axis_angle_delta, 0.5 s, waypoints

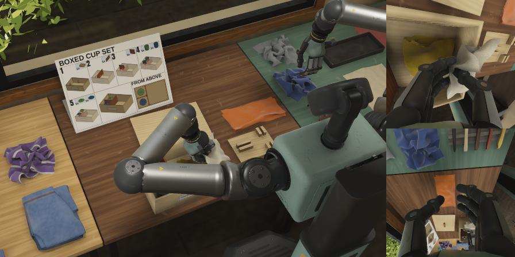R 501 -250 245, 0 14 -99, -100 -1 0, 24, tips 0 -22 145, 23 20 146, 0 20 146, -23 20 147. L 371 232 100, 1 -34 -94, 1 -94 34, 1, tips 0 12 144, 23 2 145, 0 -6 148, -23 0 145. Base. Camera -522 776 1554, 55 -30 -78, -42 -91 5

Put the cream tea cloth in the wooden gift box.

right position: 0.0 0.0 0.0; gripper: 2.5; thumb: 0.0 -0.1 0.0; index: 0.0 0.0 0.0; middle: 0.0 0.1 0.0; ring: 0.0 0.0 0.0
left position: 0.0 3.5 -2.8; rotation: 1.00 0.01 -0.01 3.1; gripper: 0.0; thumb: 0.0 -0.6 -0.2; index: 0.0 0.1 0.0; middle: 0.0 0.7 -0.3; ring: 0.0 0.0 0.0
base: 0.0 0.0 0.0
